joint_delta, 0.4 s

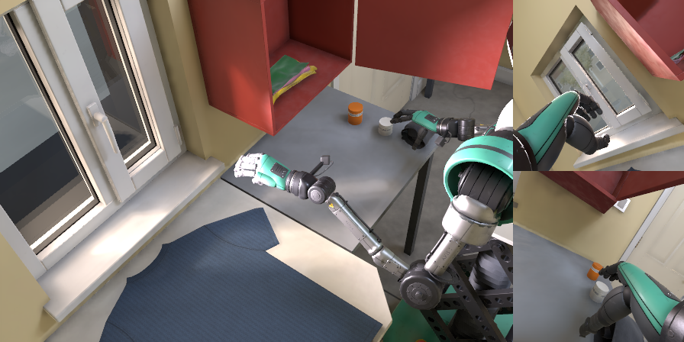R joints -25 32 -12 119 -38 -28 76, 421 -228 843, 54 10 -84, 84 -16 52, 96, tips 15 -12 123, 21 105 125, 4 106 125, -12 106 122, -28 104 102. L joints 5 27 10 117 4 -37 22, 574 381 1099, 75 16 -64, -63 -13 -77, 40, tips 15 -20 124, 21 -74 125, 4 -74 125, -12 -74 121, -27 -77 109. Torso joints 333. Base. Camera -142 1064 2169, 48 -48 -73, -77 -63 -9

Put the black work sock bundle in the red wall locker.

R488510510501509505503499t500500500i500500500r500501500l500500500 L500500500500500499500501t500500500m500499500r500500500l500501500 B500500500
